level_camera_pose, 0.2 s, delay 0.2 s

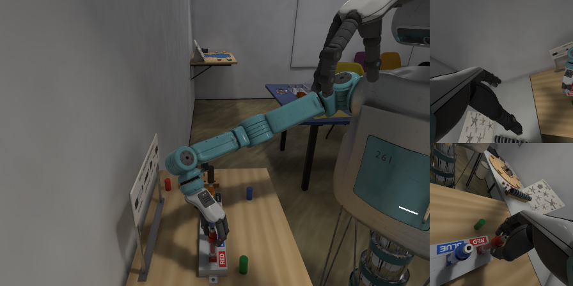R -10 542 556, -1 100 0, 69 0 -73, 27, tips 15 26 124, 24 68 125, 6 68 125. L 189 82 382, 0 100 0, 85 0 53, 96, tips 15 12 123, 21 -106 124, 4 -106 125. Base. Camera 1465, 0 43 90, 100 1 0
R498636389499600500569500427027t500500500i500500500m500500500 L547521345500600500585500553096t500500500i500500500m500500500 B500500500

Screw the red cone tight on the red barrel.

R498636389500600500565500424021i500494500m501494500
